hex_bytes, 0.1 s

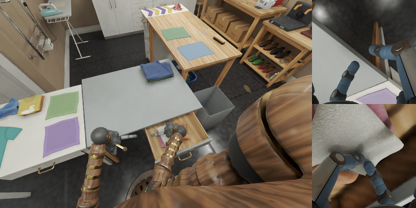R 103 1048 435, -20 89 41, -28 -45 85, 4, tips 0 -11 178, 146 0 157, 0 12 179, -145 0 159. L -279 866 261, -6 99 16, 33 17 -93, 36, tips 0 28 179, 146 0 158, 0 -28 179, -143 0 160. Base. Head -20 56. Camera 1766, 0 83 56, 100 0 0

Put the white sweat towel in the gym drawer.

7EB7F97FD800800800F8D800800800800800800800800800800800800800800800800800800D12800800800800800800800800800800800800800800800800800
